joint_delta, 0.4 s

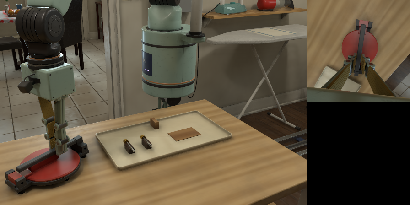R joints -42 58 82 0 41 16, 708 611 70, 0 0 -100, 43 -90 0, 17. Torso joints 219. Camera 808 1423 538, -41 -82 -40, -89 45 0

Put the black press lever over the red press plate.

R500501500500499500510
